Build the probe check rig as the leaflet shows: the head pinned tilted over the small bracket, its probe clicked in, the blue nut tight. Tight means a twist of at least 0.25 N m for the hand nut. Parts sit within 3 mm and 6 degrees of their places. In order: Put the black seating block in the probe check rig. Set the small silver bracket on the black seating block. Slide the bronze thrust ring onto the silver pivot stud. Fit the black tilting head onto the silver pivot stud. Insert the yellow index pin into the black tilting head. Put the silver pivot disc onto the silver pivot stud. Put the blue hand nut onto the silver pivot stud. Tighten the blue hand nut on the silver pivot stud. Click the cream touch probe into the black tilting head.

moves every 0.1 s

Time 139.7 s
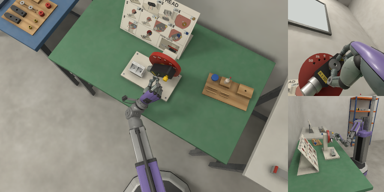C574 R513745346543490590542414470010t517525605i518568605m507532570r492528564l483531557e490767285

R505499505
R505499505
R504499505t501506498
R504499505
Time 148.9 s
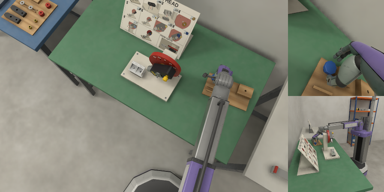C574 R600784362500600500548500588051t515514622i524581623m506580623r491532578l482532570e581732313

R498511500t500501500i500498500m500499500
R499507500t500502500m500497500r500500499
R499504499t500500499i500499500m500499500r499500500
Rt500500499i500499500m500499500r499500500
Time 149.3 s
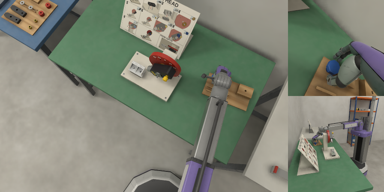C574 R599788363500600500548500588049t515515622i524580623m506579623r491531578l482532570e580735313

Rt500501500i501500500m500501500r500500499
Rt500501501i501500500r500500499
Ri500501500
Rt500501500i499496500m500496500
Rt500504500i499495500m500495500
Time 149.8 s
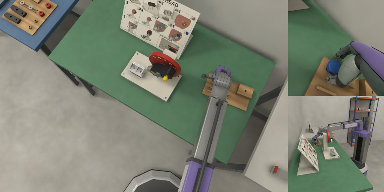C574 R599788363500600500548500588048t515516622i524579623m506579623r491531578l482532570e580736313

Ri500495500m500495500
Rt500503500i500495500m500495500
Rt500502500i500495500m500495500
Rt500503500i500495500m500495500
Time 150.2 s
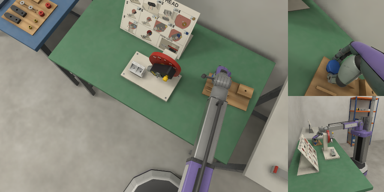C574 R599788363500600500548500588037t515519622i524572623m506571623r491531578l482532570e580736313

Rt500500499m500495500
Rt501517496i499492499m500493498r500500498l500500499
Rt503533488i498485496m500486494r500499496l501499497
Rt505545480i497479494m499480491l502499496
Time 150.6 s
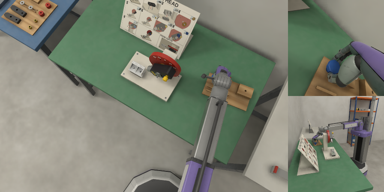C574 R599788363500600500548500588034t515521622i524570623m506569623r491531577l482532569e580736313

Rt505542480i497478493m499479490r500499496l502500496
Rt505543480i498476493m499477490r500499496l502500496
Rt505542480r500499496l501500496
Rr500499496l501499496
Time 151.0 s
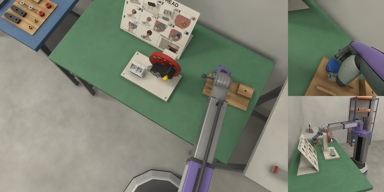C574 R599788363500600500548500588031t516522622i525570623m504568622r491530572l483531562e580736313

Rm501479491r500499496l501500496
Ri495476493r500499496
Rr500499496l500500498
R500498499i496475492r500500496l500500498
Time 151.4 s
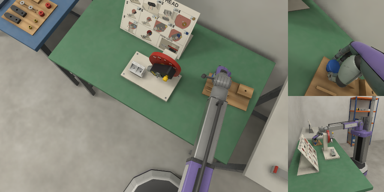C574 R599788363500600500548500588031t516523621i524570623m503568622r492528568l483531558e580736313

R500495499
R499490499t504541480r500500496
R496480500503497498500
R491470500506494495500
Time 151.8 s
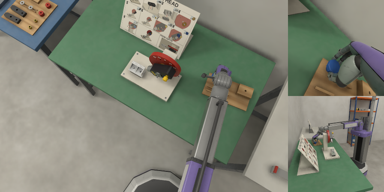C574 R598784363501600502546498589031t515522622i525570623m503568622r492528565l483531556e579733313

R484459500509490493500
R478453499511488491500
R474449498513487490500
R471449497513487489500
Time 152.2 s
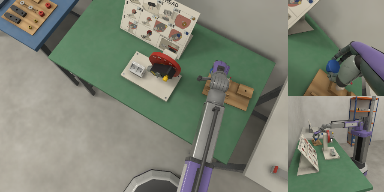C574 R590766364512598517531480593031t515522622i525570623m503568622r492528565l483531556e572723305

R468449496514488489500
R467449494515488489500
R465450492515489490500
R463451491515489490500
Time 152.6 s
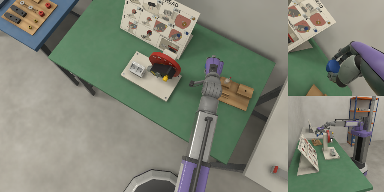C574 R578747363522590537512460591031t515522622i525570623m503568622r492528565l483531556e561714295

R461452489516490490500
R459455488516490490500
R457457486516490491500
R455459485516491491500
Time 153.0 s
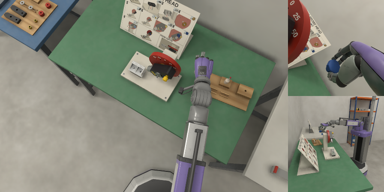C574 R562729359527577557494442581031t515522622i525570623m503568622r492528565l483531556e549709284

R454463483517491491500
R451467482518492491500t503542480i495474492m502479490r500501498
R449472481519492492500
R446477481519492492500
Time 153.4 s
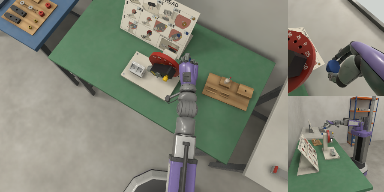C574 R546718354529561574481428567032t514522622i523570623m504568622r492529565l483531556e537709274

R445486480519494492500
R444495480519495492500
R444508480519497491500
R445519480519499490500
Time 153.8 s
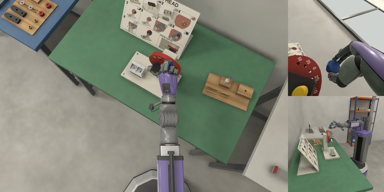C574 R525714348530538588468418546032t514522622i522570623m504568623r492529565l483531556e523717265

R453533480517503489500
R462543480515506488500
R472551479513509487500
R480554480511510487500
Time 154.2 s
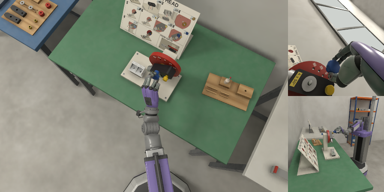C574 R509730339542511590456416531032t514522622i522570623m505568623r492529565l483531556e509738261

R489551484508511488500
R496542489506510490500
R501526494
hold
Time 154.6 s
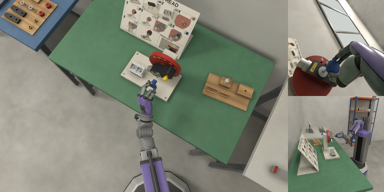C574 R507744335552499586449419530032t514522622i522570623m505568623r492529565l483531556e503755259

hold
R501500500
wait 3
R502500500
hold
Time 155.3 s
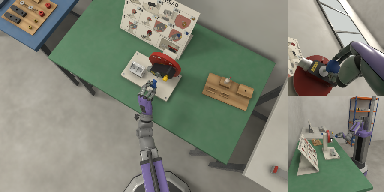C574 R507744335552500586449419530032t514522622i522570623m505568623r492529565l483531556e503756259

hold
hold
R501499500
R502499502
R503499504
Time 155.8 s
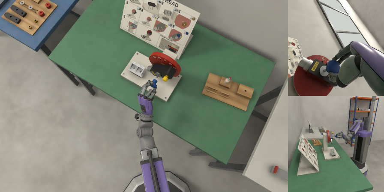C574 R508744336552500586450419530032t514522622i522570623m505568623r492529565l483531556e503756260

R503499505
R503499505500501499500
R503499505
R504499505
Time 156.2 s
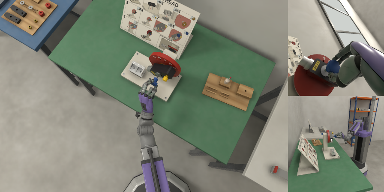C574 R509744338552499585449420531032t514522622i522570623m505568622r492529565l483531556e504756262

R504499505
R505499505
R505499505
R505499505
